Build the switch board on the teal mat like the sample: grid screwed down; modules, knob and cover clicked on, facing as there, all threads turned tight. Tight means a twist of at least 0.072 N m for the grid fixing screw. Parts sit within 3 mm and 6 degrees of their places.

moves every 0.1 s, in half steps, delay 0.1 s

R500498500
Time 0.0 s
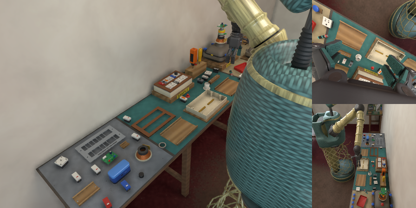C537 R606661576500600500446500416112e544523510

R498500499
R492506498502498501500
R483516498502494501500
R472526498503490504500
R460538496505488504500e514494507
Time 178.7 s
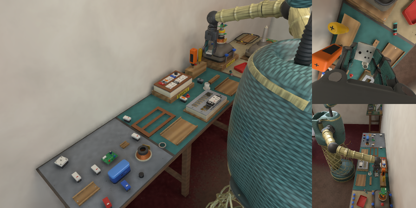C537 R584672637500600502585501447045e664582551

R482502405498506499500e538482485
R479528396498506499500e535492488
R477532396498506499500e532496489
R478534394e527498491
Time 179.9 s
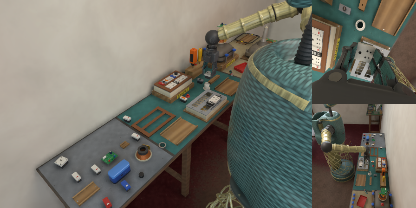C537 R571683573500600502578501437045e677576546

R480532395500506500500e480508508
R480532395497506501500
R479532396497506501500
R479536401
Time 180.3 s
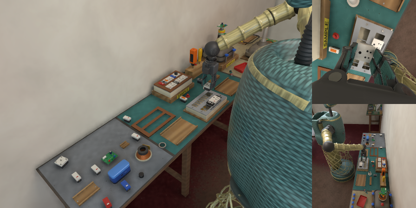C537 R566691550500600502575501434045e672577548

R482540409500504500500e453514515
R488544437e464524514
R494542466
R497528488
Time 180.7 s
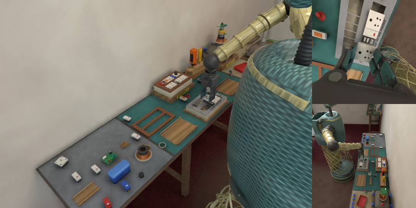C537 R562699531500600502573501432045e662579551

R497510496
R498502499
R500500500
hold
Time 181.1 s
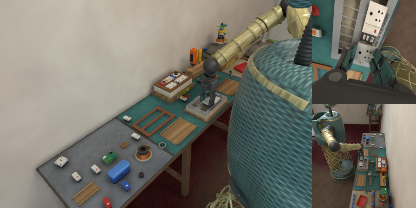C537 R562703530500600502573501432045e660581552

hold
R499512497
R499522497
R499526497
